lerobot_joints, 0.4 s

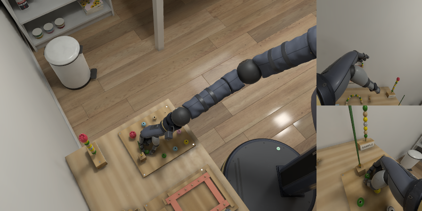R joints 39 7 -48 56 14 -36 72, 680 -1 15, 16 54 -83, 96 -29 0, 8, tips 15 30 124, 15 62 126, 6 43 74, -10 40 66, -22 39 60. L joints 2 18 30 143 39 -63 51, 479 311 410, 75 -54 -38, -66 -62 -42, 96, tips 15 12 123, 21 -106 124, 4 -106 125, -13 -107 122, -28 -104 102. Torso joints 789. Base. Camera 595 351 1154, 3 -44 -90, -100 -2 -3
{"right_j1.pos": 38.6, "right_j2.pos": 6.5, "right_j3.pos": -48.0, "right_j4.pos": 56.2, "right_j5.pos": 13.9, "right_j6.pos": -35.6, "right_j7.pos": 72.4, "right_grip.pos": 8, "right_thumb_x.pos": 15.3, "right_thumb_y.pos": 29.8, "right_thumb_z.pos": 124.4, "right_index_x.pos": 15.4, "right_index_y.pos": 62.1, "right_index_z.pos": 125.8, "right_middle_x.pos": 6.4, "right_middle_y.pos": 43.4, "right_middle_z.pos": 74.3, "right_ring_x.pos": -9.7, "right_ring_y.pos": 40.1, "right_ring_z.pos": 66.2, "right_little_x.pos": -21.6, "right_little_y.pos": 39.2, "right_little_z.pos": 59.8, "left_j1.pos": 1.6, "left_j2.pos": 17.7, "left_j3.pos": 29.9, "left_j4.pos": 143.3, "left_j5.pos": 38.9, "left_j6.pos": -63.3, "left_j7.pos": 51.2, "left_grip.pos": 100, "left_thumb_x.pos": 15.0, "left_thumb_y.pos": 12.0, "left_thumb_z.pos": 123.1, "left_index_x.pos": 21.1, "left_index_y.pos": -105.6, "left_index_z.pos": 124.2, "left_middle_x.pos": 4.0, "left_middle_y.pos": -106.2, "left_middle_z.pos": 125.3, "left_ring_x.pos": -12.6, "left_ring_y.pos": -106.9, "left_ring_z.pos": 121.5, "left_little_x.pos": -28.2, "left_little_y.pos": -104.4, "left_little_z.pos": 102.2, "t1.pos": 789.4, "forward.pos": 0.0, "left.pos": 0.0, "turn_left.pos": 0.0}

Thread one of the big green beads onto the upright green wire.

{"right_j1.pos": 38.6, "right_j2.pos": 6.5, "right_j3.pos": -48.0, "right_j4.pos": 56.2, "right_j5.pos": 13.9, "right_j6.pos": -35.7, "right_j7.pos": 72.4, "right_grip.pos": 0, "right_thumb_x.pos": 15.3, "right_thumb_y.pos": 33.0, "right_thumb_z.pos": 123.6, "right_index_x.pos": 15.4, "right_index_y.pos": 58.1, "right_index_z.pos": 124.8, "right_middle_x.pos": 6.4, "right_middle_y.pos": 43.4, "right_middle_z.pos": 71.3, "right_ring_x.pos": -9.7, "right_ring_y.pos": 40.1, "right_ring_z.pos": 63.2, "right_little_x.pos": -20.4, "right_little_y.pos": 39.2, "right_little_z.pos": 56.6, "left_j1.pos": 1.6, "left_j2.pos": 17.7, "left_j3.pos": 30.0, "left_j4.pos": 143.3, "left_j5.pos": 38.9, "left_j6.pos": -63.3, "left_j7.pos": 51.2, "left_grip.pos": 100, "left_thumb_x.pos": 15.0, "left_thumb_y.pos": 11.9, "left_thumb_z.pos": 123.1, "left_index_x.pos": 21.1, "left_index_y.pos": -105.6, "left_index_z.pos": 124.2, "left_middle_x.pos": 4.0, "left_middle_y.pos": -106.2, "left_middle_z.pos": 125.3, "left_ring_x.pos": -12.6, "left_ring_y.pos": -106.9, "left_ring_z.pos": 121.5, "left_little_x.pos": -28.2, "left_little_y.pos": -104.4, "left_little_z.pos": 102.2, "t1.pos": 789.4, "forward.pos": -0.3, "left.pos": 0.0, "turn_left.pos": 0.0}
